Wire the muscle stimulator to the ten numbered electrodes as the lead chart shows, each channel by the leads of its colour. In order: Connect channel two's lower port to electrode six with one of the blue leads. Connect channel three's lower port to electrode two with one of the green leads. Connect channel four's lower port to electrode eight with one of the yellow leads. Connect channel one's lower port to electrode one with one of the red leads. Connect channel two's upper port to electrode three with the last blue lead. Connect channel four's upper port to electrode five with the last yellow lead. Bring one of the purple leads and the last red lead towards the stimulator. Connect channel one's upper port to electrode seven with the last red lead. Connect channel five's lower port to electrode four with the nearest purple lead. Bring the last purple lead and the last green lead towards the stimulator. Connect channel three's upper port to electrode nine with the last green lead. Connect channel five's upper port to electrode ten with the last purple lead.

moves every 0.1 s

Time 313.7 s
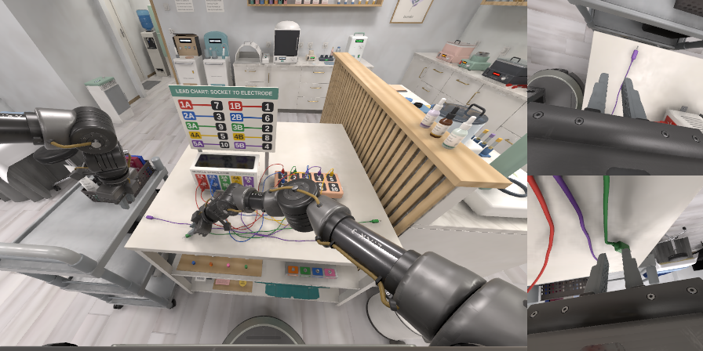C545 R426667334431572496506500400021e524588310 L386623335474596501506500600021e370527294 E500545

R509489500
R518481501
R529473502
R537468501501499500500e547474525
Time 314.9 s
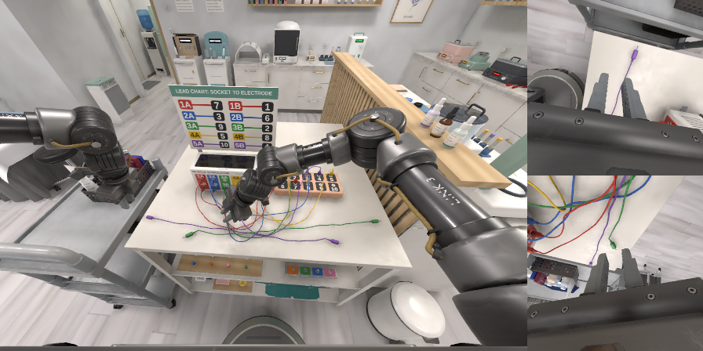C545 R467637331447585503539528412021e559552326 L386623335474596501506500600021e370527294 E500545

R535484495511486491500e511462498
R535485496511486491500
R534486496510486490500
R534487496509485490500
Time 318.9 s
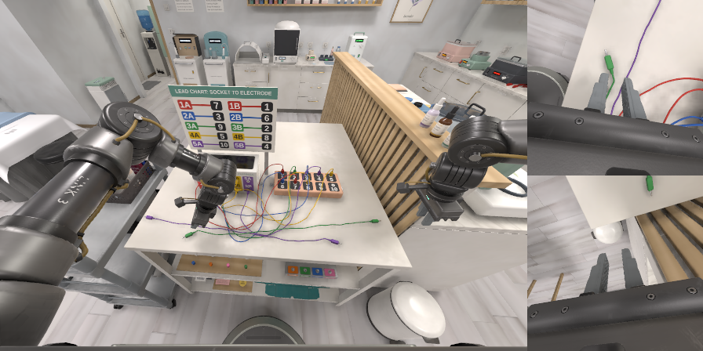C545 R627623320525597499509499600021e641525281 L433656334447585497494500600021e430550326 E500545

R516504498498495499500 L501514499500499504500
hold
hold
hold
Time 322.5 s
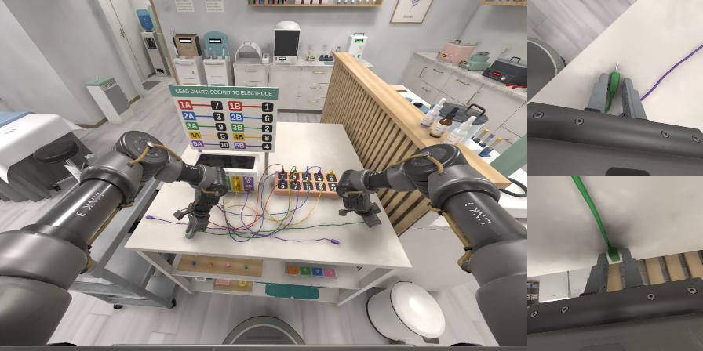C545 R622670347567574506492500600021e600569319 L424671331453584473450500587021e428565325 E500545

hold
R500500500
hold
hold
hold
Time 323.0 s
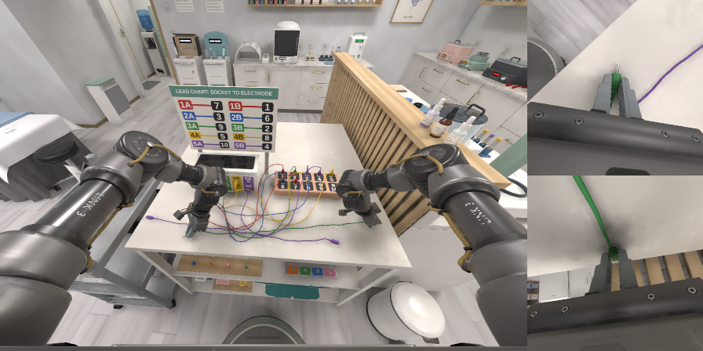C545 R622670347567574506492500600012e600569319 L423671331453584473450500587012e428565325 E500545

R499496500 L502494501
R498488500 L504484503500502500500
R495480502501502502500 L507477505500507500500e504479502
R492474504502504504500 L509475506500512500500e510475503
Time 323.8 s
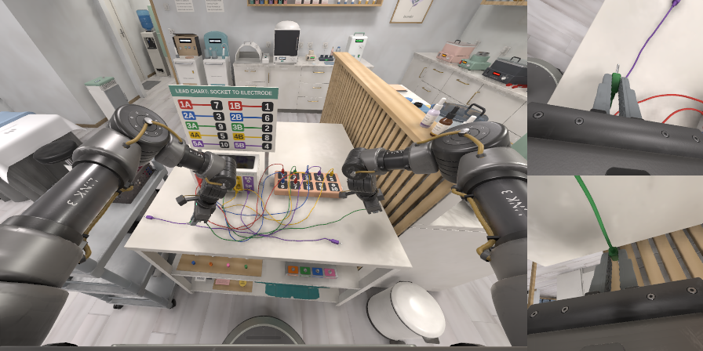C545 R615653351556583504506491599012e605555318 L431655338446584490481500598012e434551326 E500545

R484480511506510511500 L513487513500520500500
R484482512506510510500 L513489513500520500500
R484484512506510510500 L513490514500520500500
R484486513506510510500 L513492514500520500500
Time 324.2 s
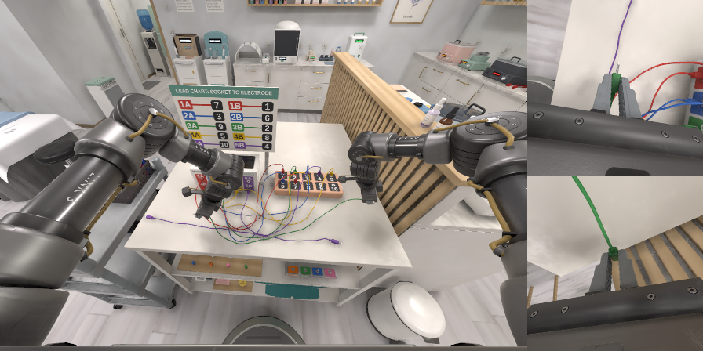C545 R608645356544590504522485596012e609549316 L437651343446584506510500599012e439546326 E500545

R484487513507510511500 L512493514500520500500
R484488513507510511500 L512494514500520500500e511487498
R484489512506510511500 L511495513500520500500e505492499
R483491512506510510500 L511495513501520500500e496498500
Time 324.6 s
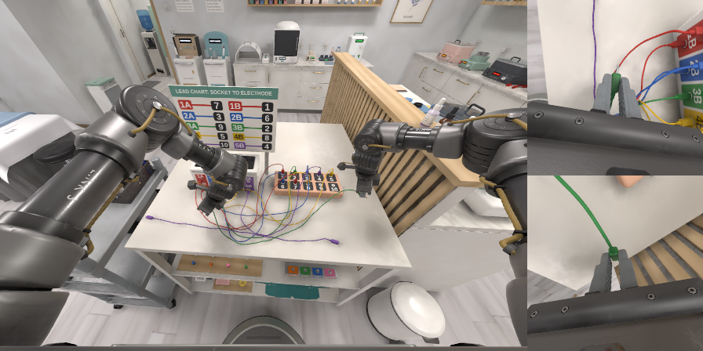C545 R601641362530595507539481590012e611547315 L441648349449584521539500592012e442542326 E500545

R483492513506510510500 L510496514501520500500e494498500
R483492513507510511500 L509497514500520500500e494498500
R484493513507510511500 L510497514500520500500e488502501
R484494512507510511500 L510498513500520500500e484503501
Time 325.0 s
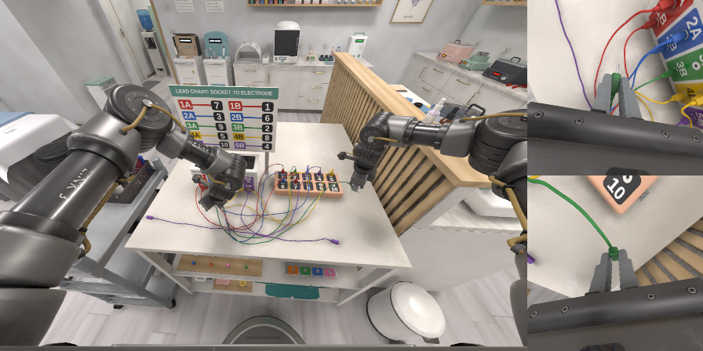C545 R594638367517598513555480581012e614546313 L446647355458584535564500577012e439542326 E500545

R484495513506510511500 L509499514500520500500e481506501
R484496513506510510500 L508500515500520500500e478505500
R483497514506510510500 L508500514500520499500e474508500
R484498513507510511500 L508501514500520499500e470511499
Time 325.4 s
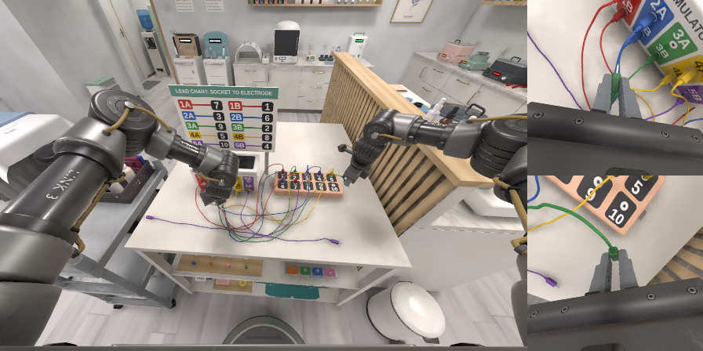C545 R587636373505598520569483570012e616548312 L449647361469584545583500556012e431544326 E500545

R485499512507510511500 L507501514501520500500e470513498
R485501512507510511500 L507501514501520500500e470513497
R485503512507510510500 L507501514500520500500e471510496
R485505513507510511500 L506502515500521500500
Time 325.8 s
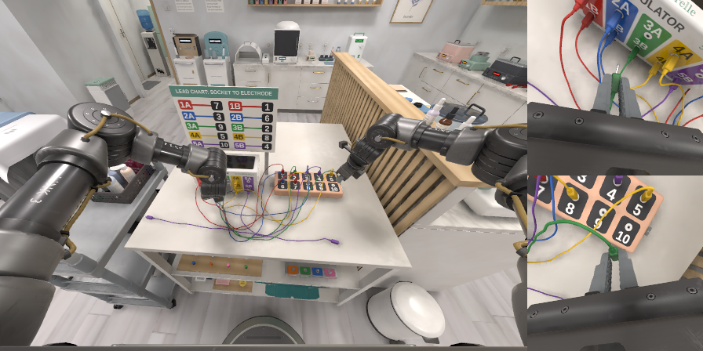C545 R581638378493595529581488558012e619551310 L452648367483584552595501530012e419549325 E500545

R485507512506509510500 L505503515500520499500e473506495
R487509511506509510500 L505503515500520499500e470510492
R488511509505508508500 L504503514500519499500
R491515507504506506500 L502503513501516500500
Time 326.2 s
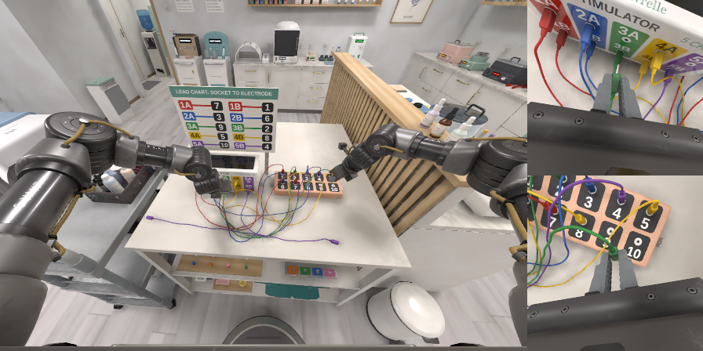C545 R576642382486592538588495547012e620557309 L454649373498584554600501502012e408553322 E500545

R493517504503503504500 L502503513500512500500
R497515503 L503503513500507500500
R499511501 L502502511
L501501505
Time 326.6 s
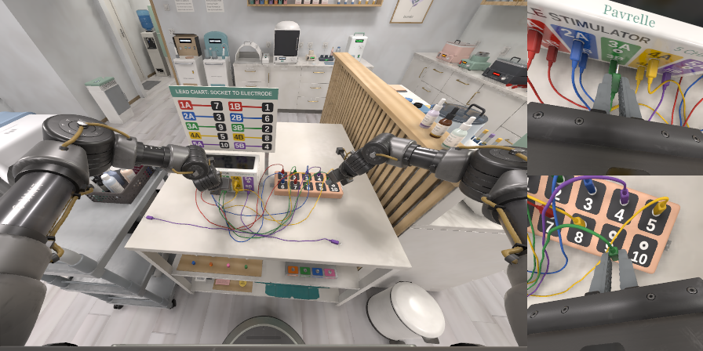C545 R574648383484590540589496545012e620562309 L455650378503584555600501494012e406554321 E500545

hold
hold
hold
hold
hold
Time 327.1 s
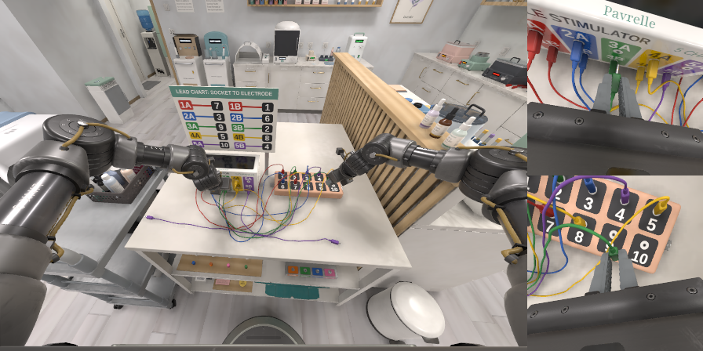C545 R575647383484590540589496545012e620562309 L455650378503584555600501494012e406554322 E500545

R501498503501496502500
R502497505503491504500
R503497506504487506500
R503497505505485507500
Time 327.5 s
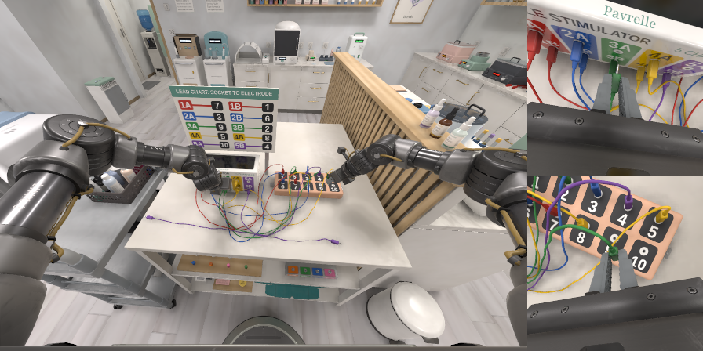C545 R575647385475588540584499555012e622563308 L455650378503584555600501494012e406554322 E500545

R503497505505484507500
R502499505505483507500
R502500504505483508500
R502501503506483508500
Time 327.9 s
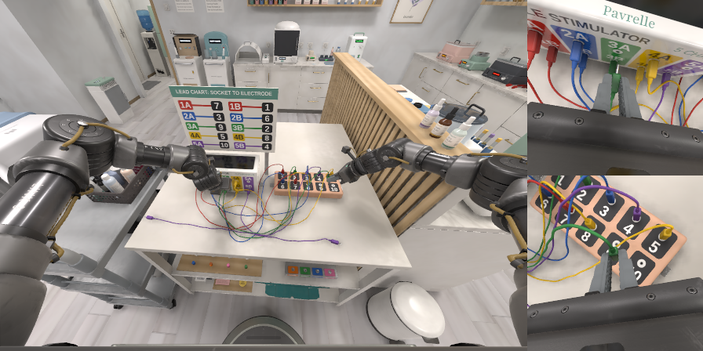C545 R576646387457582538568502573012e625565305 L455650378503584555600501494012e406554322 E500545

R502501503506483508500
R501502503506483507500
R501503503505483507500
R501503503505484507500
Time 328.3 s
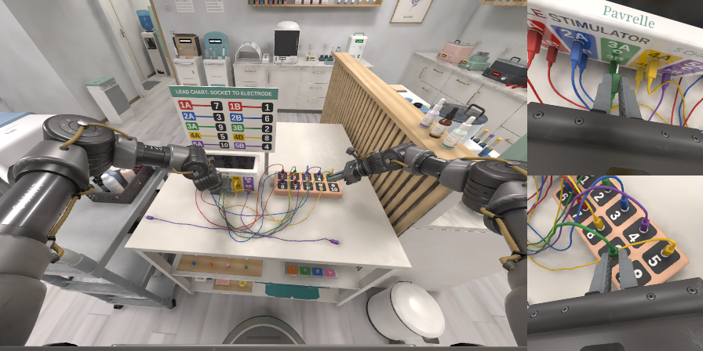C545 R577647388440573531548502588012e622569307 L455650378503584555600501494012e406554322 E500545

R501506504504486507500
R501510503504488505500
R501514503503493503500
R500517502501497501500
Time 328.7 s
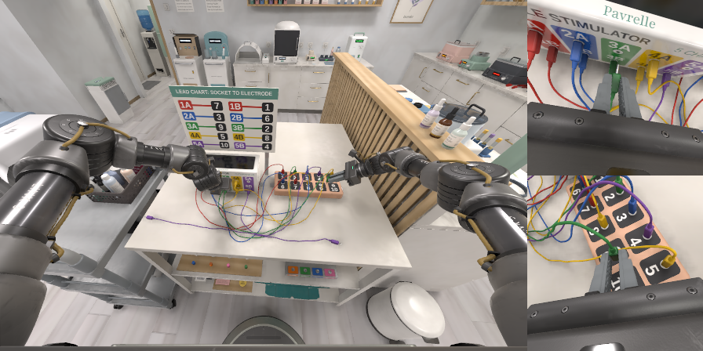C545 R577651390430567524532500595012e613575311 L455650378503584555600501494012e406554322 E500545

R495513502
R488505504
R484500506
R484500506
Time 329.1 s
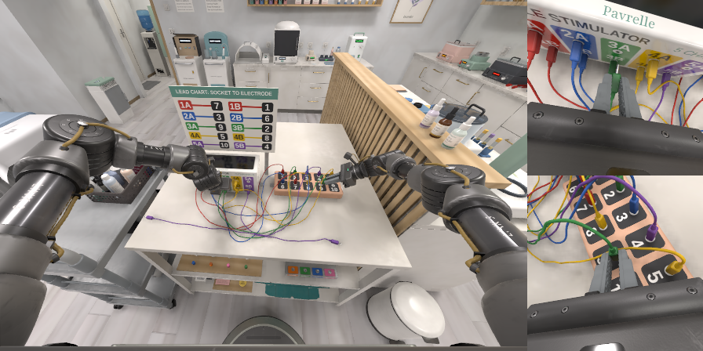C545 R573654391429567523531500595012e608578313 L455650378503584555600501494012e406554322 E500545

R488500504
R492500502
R499499500
R504499498
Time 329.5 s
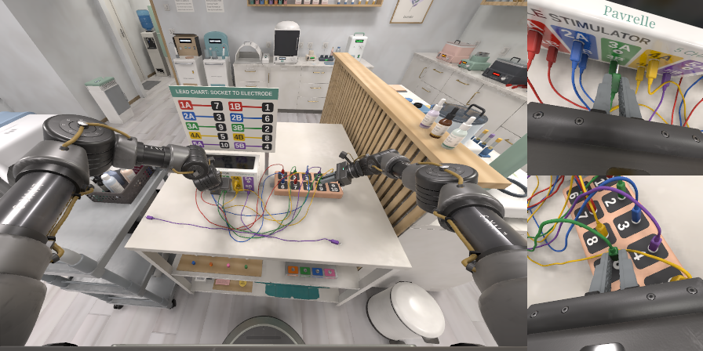C545 R570654393429567523531500595012e606578314 L455650378503584555600501494012e406554322 E500545

R505500498
R503500499
hold
hold
hold
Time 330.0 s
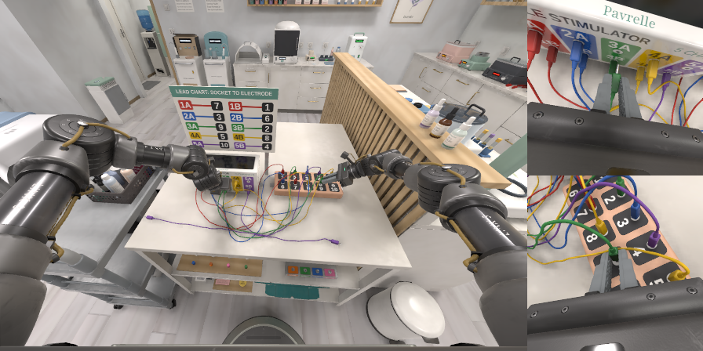C545 R571654392429567523531500595012e607578314 L455650378503584555600501494012e406554322 E500545

R500500499 L498500504
L497500508
R500501499 L498500509
R499502499 L500499509
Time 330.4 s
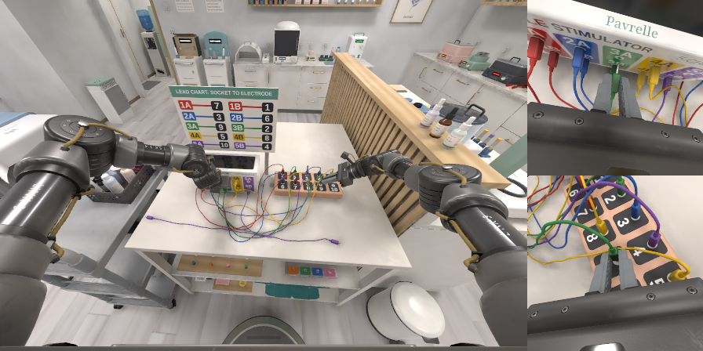C545 R571655392429567523531500595012e607578314 L454650381503584555600501494012e406554322 E500545

R500505500 L501499510
R500508500 L501500510
R499507500 L500500507
hold
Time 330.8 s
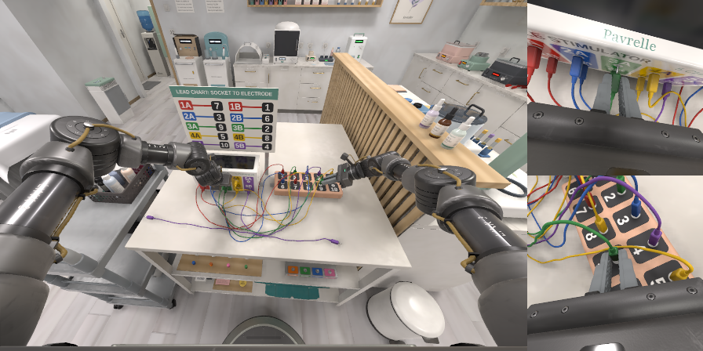C545 R572656392429567524532499595012e606580314 L454651384503584554600501494012e408555323 E500545

hold
hold
R499505500 L500499506
R499507500 L500500508
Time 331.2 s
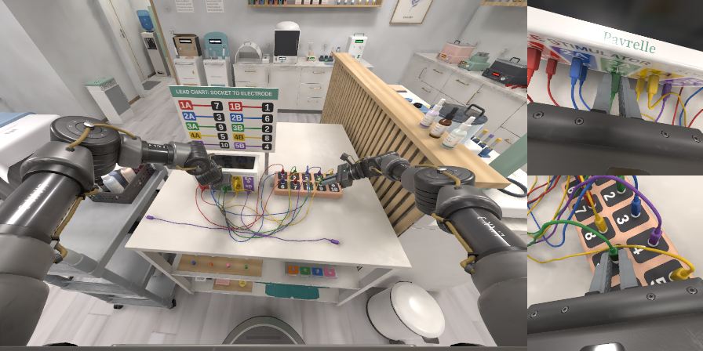C545 R571656392429567524531500595012e605580314 L454651385503584554600501494012e408555323 E500545

L500500508
hold
hold
R499507500 L500500508
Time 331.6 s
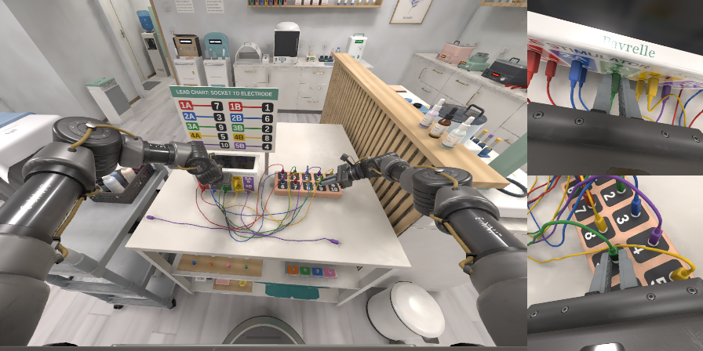C545 R572657393429566524531499595012e605581315 L454651386503584554600501494012e409555323 E500545

R499509500 L500500510
R499512500 L501500513
R499514500 L501500515
R499514500
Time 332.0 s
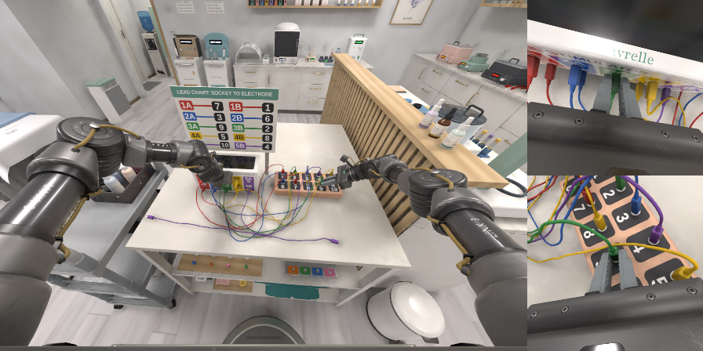C545 R572658393429566525532499595012e604582315 L455651388503585553600501494012e410556324 E500545

hold
hold
R499504500 L500500504
R499499500 L499500499
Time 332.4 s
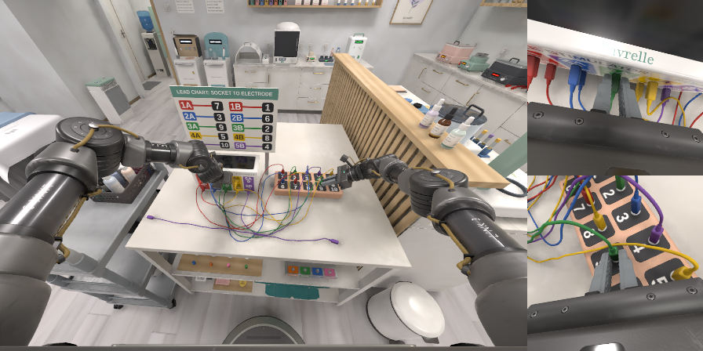C545 R572658392429566524532499595012e604582314 L454651387503584554600501494012e410556323 E500545

R499497500 L500500498
L500500498
hold
hold
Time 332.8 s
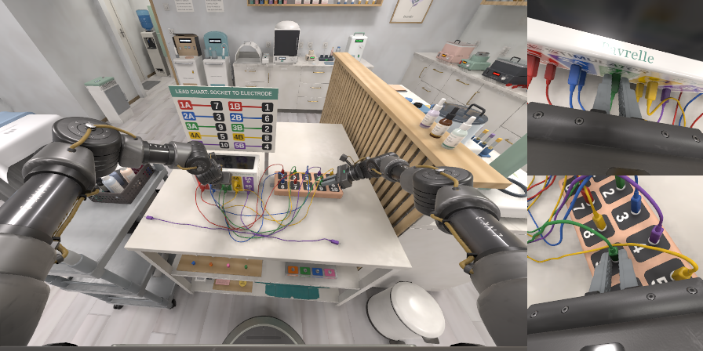C545 R571658392430567523531500595012e605580314 L454651386503584555600501494012e408555322 E500545

R500497500500500501510 L500500498499500500510
R500497500500500501509 L500500498499500500509
hold
hold
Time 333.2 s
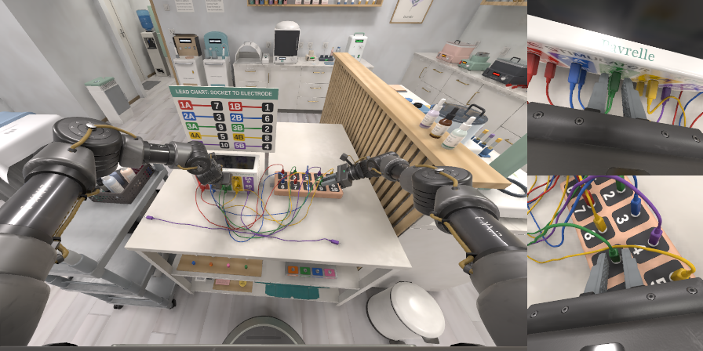C545 R571657392429567523531500595021e605580314 L454651386503584554600501494021e409555323 E500545

R500501499
hold
R503497497 L498495497
R509490490500500499500 L494488490
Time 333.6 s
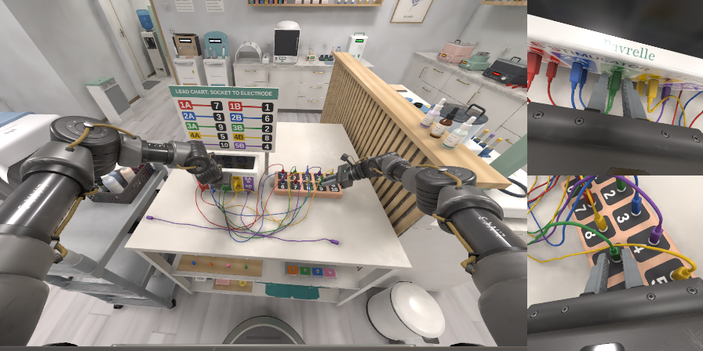C545 R572656391429567523531500595021e606580313 L454650384503584554600501494021e408555322 E500545

R512484482499500495500 L486483483501497499500
R509484473497500489500 L477483477500490500500e483485493
R503487468496499484500 L470487477500485500500e486486494
R498491466495499482500 L465493478500483500500
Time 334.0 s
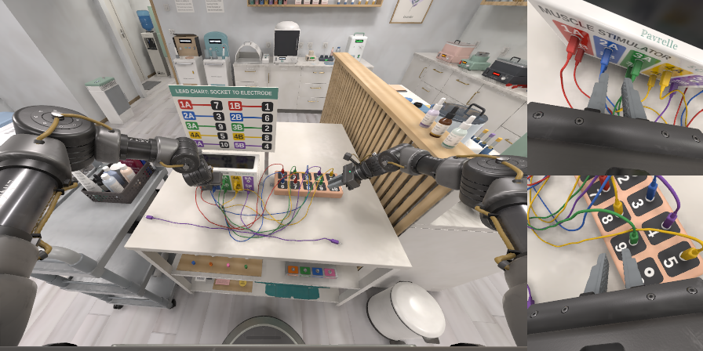C545 R575650380442579520531498595021e620567308 L444642376495584555600500509021e401548320 E500545

R496495467494499481500 L463497480500482500500
R494496467493499481500 L462499482500481500500
R493498467493498481500 L463501482499481500500
R492499468494498481500 L463502482499481500500
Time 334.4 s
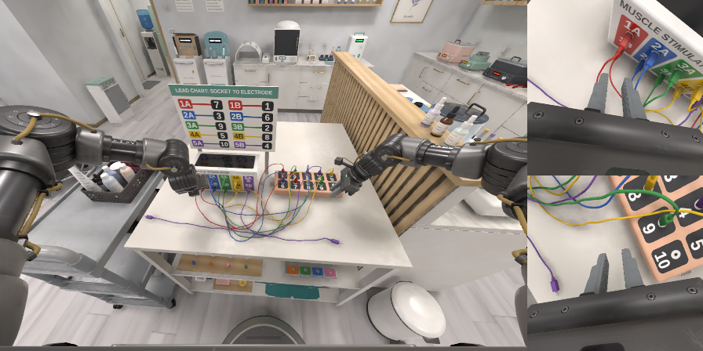C545 R573648366465593512529498596021e623556307 L428642368481584551594499535021e395547317 E500545

R491500468494499480500 L463503483500481501500
R490501469494499481500 L463505484500481501500e494500497
R490502470494499481500 L464506485500481500500
R490504470494499481500 L464506486500481500500
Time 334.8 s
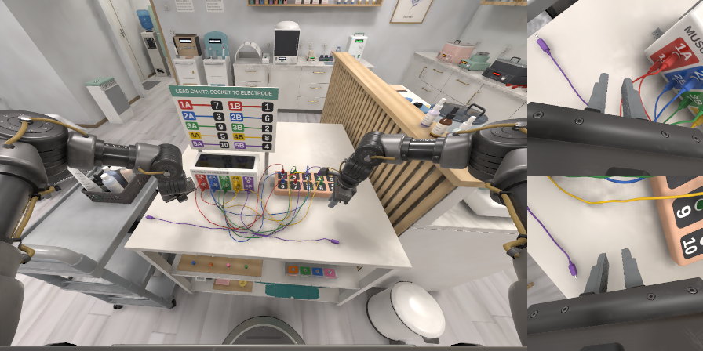C545 R569649353491599505528498596021e616550312 L413645361468584544581499559021e391548315 E500545

R490504470494499480500 L464508486499481501500
R490504471494499480500 L465508487499482501500
R491505472494499480500 L465509487500482500500
R491506472494500481500e450501518 L466509487500481500500
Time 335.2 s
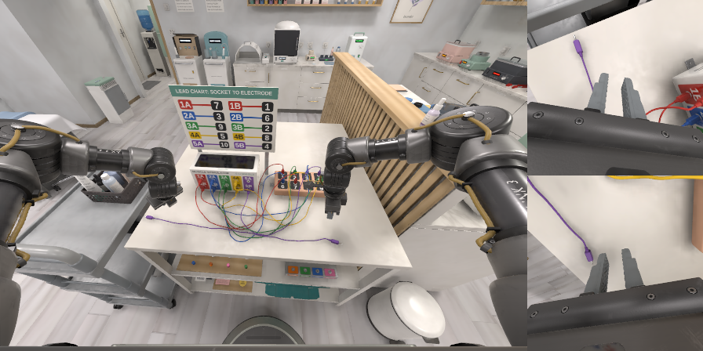C545 R565651341519598497526498597021e599548320 L398648356458584534562500578021e386551312 E500545

R490507473494500481500e444501517 L467510488500481500500e494506496
R492508474494499481500e437500514 L468511489500482501500
R493509476494499481500e433503510 L471512491500482500500
R495511478494499481500e437511506 L473515492500482500500
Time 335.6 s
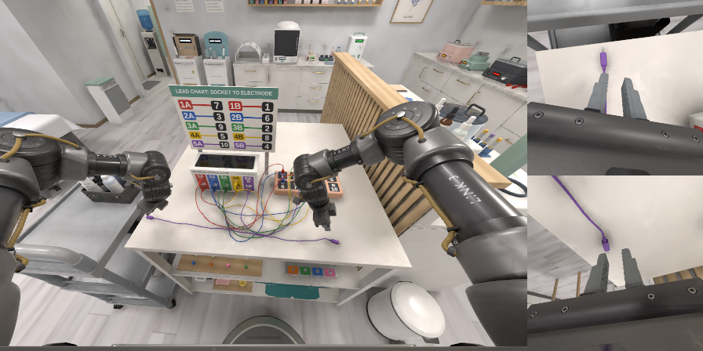C545 R562655331545589490524499597021e575549326 L386653352450584521539500592021e384555311 E500545

R497511483495499483500e446517502 L478513495500484500500
R500511489496500486500e456517499 L485513496500487500500
R502508495497500491500e467510499 L493508499500492500500
R502505498 L498505498
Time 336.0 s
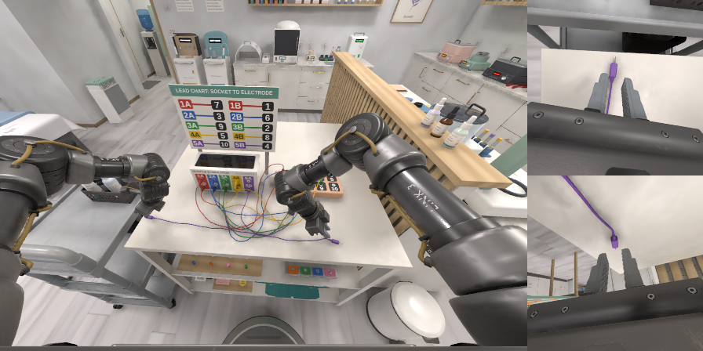C545 R562659327560579486524500597021e556555326 L380658350447584513524500597021e384559311 E500545

L500499500500499501500
hold
hold
R507507498500503500500 L496510501500498500500
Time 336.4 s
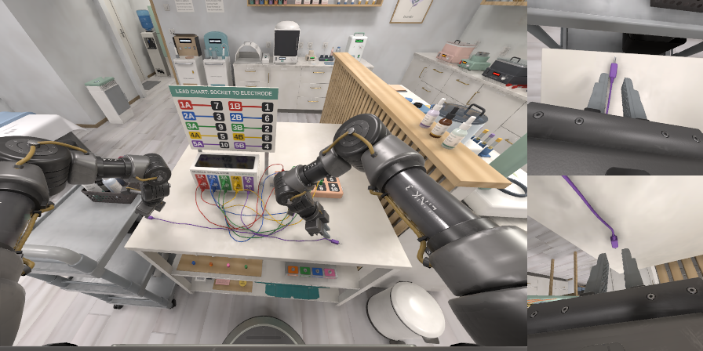C545 R562659327559579485524500597021e555555326 L380658350447584512523500597021e385559311 E500545

R513515496500507500500 L493519502500496500500
R517520496500507500500 L491522502500496500500
R516519497500505500500 L492519502
R513516496 L492516501
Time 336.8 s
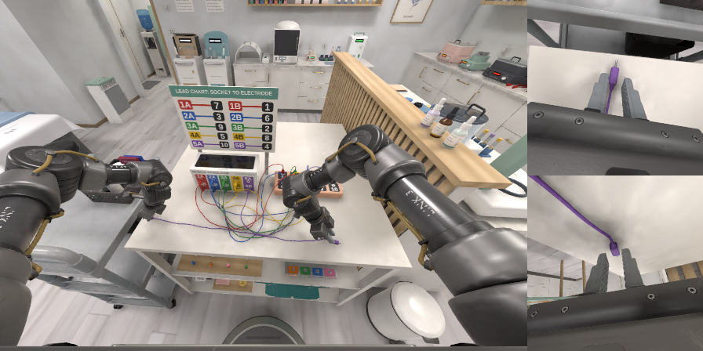C545 R569667325558579480532500595021e559561326 L376667351446584510519501598021e386565311 E500545

R510512496 L492512500
R506509497 L494508501
R504506498 L496506500
hold
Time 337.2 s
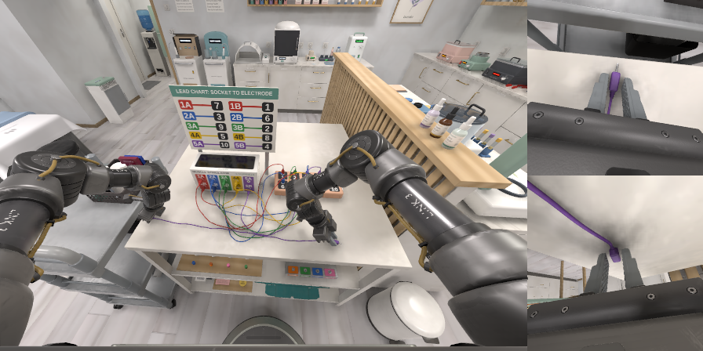C545 R571670324558579480532500595021e562565326 L374671351446584510519500598021e387568311 E500545

hold
hold
R500500500500500500479 L500500500500500500479
hold
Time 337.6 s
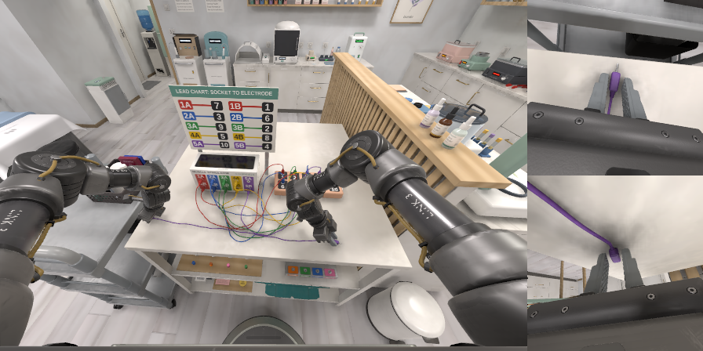C545 R571670324558579480532500595021e562565326 L374671351446584510519500598015e386568311 E500545

L500500500
hold
hold
hold
R500494501 L502495500
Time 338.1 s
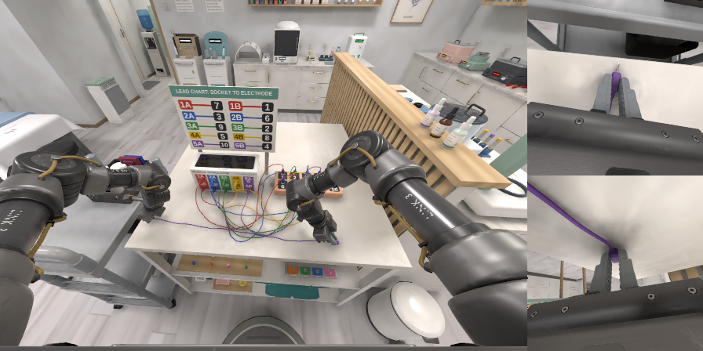C545 R571670324558579480532500595012e562565326 L374670351446584510519500598012e386568311 E500545

R499484503 L506487500
R499475506503502503500 L514480500500503500500
R500470511506504507500 L523478499500506500500
R502469516508505510500 L533477500500509500500
